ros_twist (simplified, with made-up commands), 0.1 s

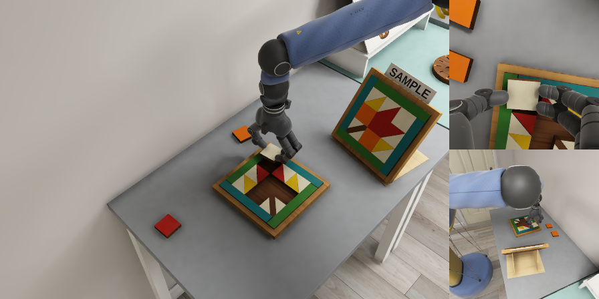R 784 -206 49, 0 -1 -100, -99 -12 0, 44, tips 0 -36 160, 15 31 160, -15 31 160. Base. Camera 203 461 1045, 52 -43 -74, -68 -73 -6

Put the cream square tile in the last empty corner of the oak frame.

twist: {linear: {x: -0.032, y: 0.066, z: -0.022}, angular: {x: 0.03, y: -0.03, z: -0.23}}
gripper: {position: 0.030}
thumb: {thumb_x: 0.000, thumb_y: 0.000, thumb_z: 0.000}
index: {index_x: 0.000, index_y: 0.000, index_z: 0.000}
middle: {middle_x: 0.000, middle_y: 0.000, middle_z: 0.000}
cmd_vel: {linear: {x: 0.000, y: 0.000}, angular: {z: 0.00}}
